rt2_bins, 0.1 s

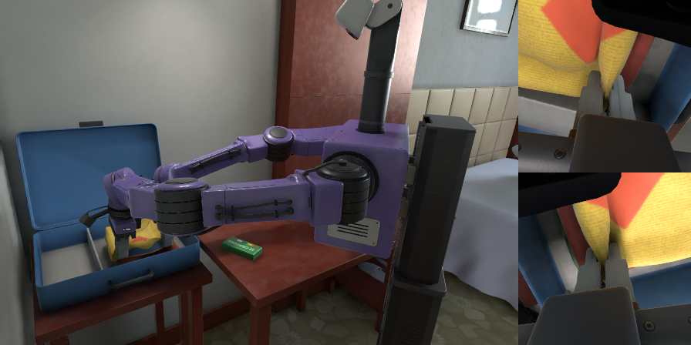R 568 142 69, 17 -3 -99, 82 -55 16, 8. L 639 248 70, 17 -3 -99, -82 55 -16, 9. Base. Camera -8 846 587, 36 -88 -32, -92 -39 4

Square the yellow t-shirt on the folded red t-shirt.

0 128 128 128 128 128 128 243 128 128 128 128 128 128 243 128 128 128
